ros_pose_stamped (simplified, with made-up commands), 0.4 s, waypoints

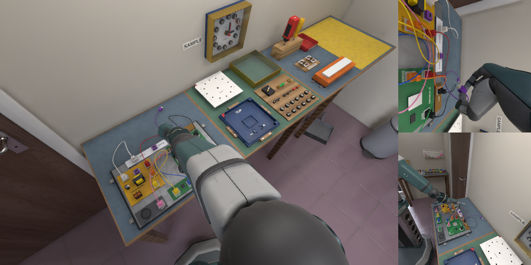R -42 630 130, 41 49 -77, -79 61 -3, 2, tips 18 35 107, 18 59 108, 7 44 63. Base. Head 77 58. Camera -45 240 742, 12 51 -85, 98 -22 0
pose: {position: {x: -0.0419, y: 0.6300, z: 0.1296}, orientation: {x: -0.418, y: 0.842, z: 0.137, w: 0.313}}
gripper: {position: 0.0021}
thumb: {thumb_x: 0.0184, thumb_y: 0.0346, thumb_z: 0.1066}
index: {index_x: 0.0183, index_y: 0.0590, index_z: 0.1077}
middle: {middle_x: 0.0066, middle_y: 0.0445, middle_z: 0.0631}
base: {forward: 0.0000, left: 0.0000, turn_left: 0.000}
head: {pan: 1.350, tilt: 1.019}

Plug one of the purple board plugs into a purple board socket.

pose: {position: {x: -0.0436, y: 0.6300, z: 0.1294}, orientation: {x: -0.419, y: 0.841, z: 0.138, w: 0.312}}
gripper: {position: 0.0001}
thumb: {thumb_x: 0.0213, thumb_y: 0.0585, thumb_z: 0.0894}
index: {index_x: 0.0228, index_y: 0.0373, index_z: 0.0922}
middle: {middle_x: 0.0066, middle_y: 0.0440, middle_z: 0.0633}
base: {forward: 0.0772, left: 0.0059, turn_left: 0.155}
head: {pan: 1.348, tilt: 1.019}
